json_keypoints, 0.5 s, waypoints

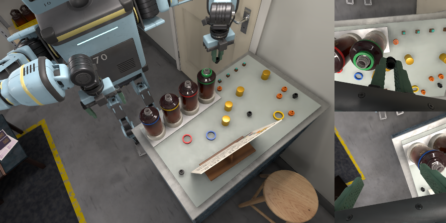R 355 -86 288, 0 0 -100, 0 100 0, 110. L 340 407 246, 0 1 -100, 17 99 1, 17. Base. Camera 863 -2 910, -51 13 -85, 45 88 -14
{"right": {"points": [355.9, -86.7, 407.7, 355.3, -151.2, 287.5, 355.5, -21.2, 288.0]}, "left": {"points": [339.9, 406.3, 366.2, 343.1, 424.9, 246.3, 336.9, 388.8, 246.1]}, "base": [0.0, 0.0, 0.000]}

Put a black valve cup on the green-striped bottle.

{"right": {"points": [355.3, -86.4, 407.8, 355.4, -151.1, 287.6, 355.5, -21.1, 287.9]}, "left": {"points": [353.7, 347.0, 380.7, 355.0, 357.4, 260.8, 351.6, 337.7, 260.7]}, "base": [0.5, -0.3, 0.000]}
